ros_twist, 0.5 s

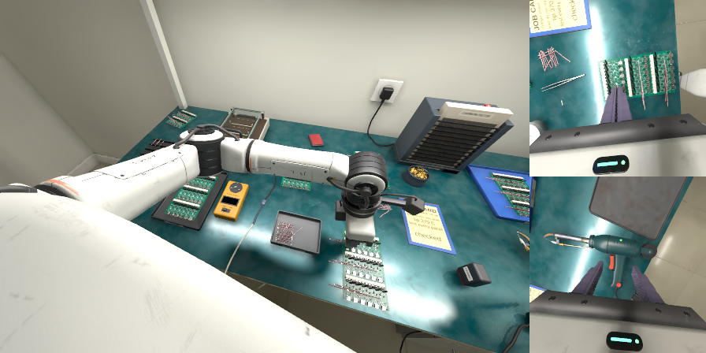R 452 -525 74, 4 -7 -100, -90 -43 0, 68. L 418 -82 23, 5 -24 -97, -97 -22 0, 1. Base. Head 27 50. Camera 139 35 519, 57 29 -76, 45 -89 0

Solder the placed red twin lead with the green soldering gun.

right_twist: {linear: {x: 0.000, y: -0.003, z: -0.010}, angular: {x: 0.00, y: 0.00, z: -0.05}}
right_gripper: {position: 0.068}
left_twist: {linear: {x: 0.000, y: 0.000, z: 0.000}, angular: {x: 0.00, y: 0.00, z: 0.00}}
left_gripper: {position: 0.003}
cmd_vel: {linear: {x: 0.000, y: 0.000}, angular: {z: 0.000}}
head: {pan: 0.00, tilt: 0.00}
